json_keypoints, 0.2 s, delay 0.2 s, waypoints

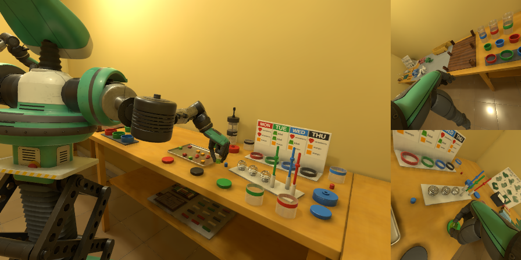R 185 -587 91, -1 0 -100, -4 -100 0, 4, tips 15 34 124, 16 61 125, 7 45 63, -10 43 56, -22 42 51. L 378 382 340, 0 0 -100, -100 0 0, 96, tips 15 12 123, 21 -106 124, 4 -106 125, -13 -107 122, -28 -104 102. Base. Camera -580 -591 408, 96 13 -25, 15 -99 5
{"right": {"points": [185.8, -586.9, 210.8, 185.6, -574.6, 90.8, 184.6, -598.6, 90.8], "thumb": [15.2, 33.8, 124.1], "index": [15.5, 60.9, 124.8], "middle": [6.6, 44.7, 62.8], "ring": [-10.0, 43.2, 55.7], "little": [-21.9, 41.6, 50.5]}, "left": {"points": [377.9, 381.8, 460.3, 320.0, 381.7, 340.3, 436.0, 381.7, 340.3], "thumb": [15.0, 12.0, 123.1], "index": [21.1, -105.7, 124.2], "middle": [4.0, -106.2, 125.3], "ring": [-12.5, -106.9, 121.5], "little": [-28.1, -104.4, 102.2]}, "base": [0.0, 0.0, 0.000]}

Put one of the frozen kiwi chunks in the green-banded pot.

{"right": {"points": [125.2, -647.8, 211.3, 125.0, -637.3, 91.4, 124.8, -657.3, 91.3], "thumb": [15.8, 42.3, 120.8], "index": [17.5, 51.2, 121.7], "middle": [6.5, 44.8, 62.8], "ring": [-10.1, 43.5, 55.6], "little": [-21.5, 41.6, 50.5]}, "left": {"points": [378.2, 382.0, 460.2, 320.3, 382.0, 340.2, 436.3, 382.0, 340.3]}, "base": [0.1, 0.2, 0.000]}
